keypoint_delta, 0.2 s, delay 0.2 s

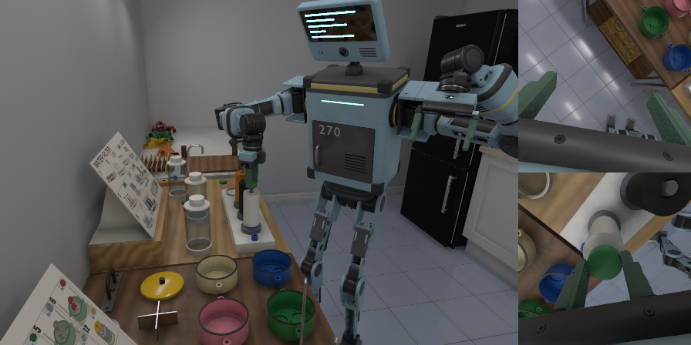R -20 425 1093, -1 100 0, 39 0 92, 39. L 452 198 811, -28 90 -34, -79 -1 62, 110. Base. Camera 654, 0 33 94, 100 -1 0

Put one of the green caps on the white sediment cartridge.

R500509499503500505498500495 L500500500 B500500500
